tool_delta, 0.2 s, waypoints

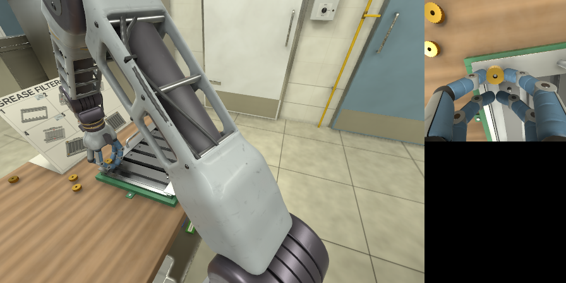R -357 478 489, 0 100 0, 47 0 88, 21, tips 18 -18 147, 18 19 146, -18 8 144, -18 -8 143. Base. Camera 535, 0 62 79, 100 0 0

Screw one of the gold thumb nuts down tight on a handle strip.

R503491500501500563485t500508497i500489496m500501500r500499500 B500500500
